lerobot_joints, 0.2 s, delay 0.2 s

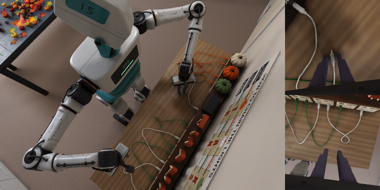R joints 126 80 -113 119 100 -95 39, 370 -371 231, 6 0 -100, 0 -100 0, 26. L joints 92 48 -121 117 72 -54 29, 407 180 16, 13 -13 -98, -71 -70 0, 25. Torso joints 383. Base. Camera 493 -247 1123, -25 22 -94, 82 57 -9
{"right_j1.pos": 126.1, "right_j2.pos": 80.0, "right_j3.pos": -113.0, "right_j4.pos": 119.5, "right_j5.pos": 99.6, "right_j6.pos": -95.4, "right_j7.pos": 39.0, "right_grip.pos": 20, "left_j1.pos": 92.5, "left_j2.pos": 48.2, "left_j3.pos": -120.7, "left_j4.pos": 117.1, "left_j5.pos": 71.8, "left_j6.pos": -54.3, "left_j7.pos": 29.1, "left_grip.pos": 20, "t1.pos": 383.1, "forward.pos": 0.0, "left.pos": 0.0, "turn_left.pos": 0.0}

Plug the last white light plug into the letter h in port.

{"right_j1.pos": 126.1, "right_j2.pos": 80.0, "right_j3.pos": -113.0, "right_j4.pos": 119.5, "right_j5.pos": 99.5, "right_j6.pos": -95.4, "right_j7.pos": 39.0, "right_grip.pos": 20, "left_j1.pos": 92.5, "left_j2.pos": 48.2, "left_j3.pos": -120.7, "left_j4.pos": 117.1, "left_j5.pos": 71.8, "left_j6.pos": -54.3, "left_j7.pos": 29.0, "left_grip.pos": 0, "t1.pos": 383.1, "forward.pos": 0.1, "left.pos": 0.0, "turn_left.pos": 0.0}
